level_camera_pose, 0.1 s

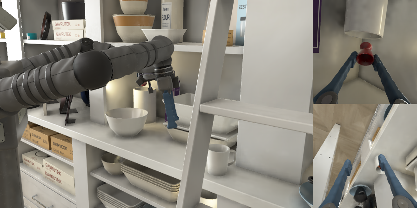R 60 304 1022, 19 98 -3, 13 1 99, 78. L -69 258 1722, -16 30 94, -99 -5 -15, 42. Camera 534, 0 23 97, 100 0 0
R515576505519598497513501599078 L483564681484530594401495485042

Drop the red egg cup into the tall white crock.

L483564694479525594402500478026
